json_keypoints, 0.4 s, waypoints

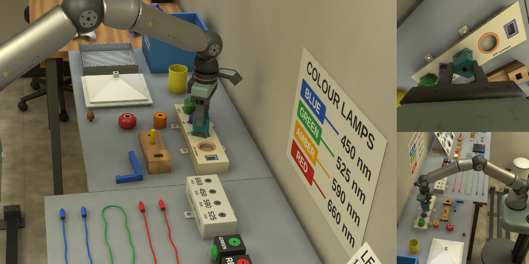R 684 153 83, 0 0 -100, -48 -88 0, 41. Base. Camera 257 -1394 1002, 22 83 -52, 97 -22 6
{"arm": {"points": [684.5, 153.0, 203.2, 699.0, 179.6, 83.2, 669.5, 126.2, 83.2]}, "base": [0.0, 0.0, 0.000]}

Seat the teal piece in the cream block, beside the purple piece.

{"arm": {"points": [684.5, 153.0, 200.2, 697.0, 175.1, 80.2, 671.5, 130.8, 80.2]}, "base": [0.0, -0.1, 0.000]}
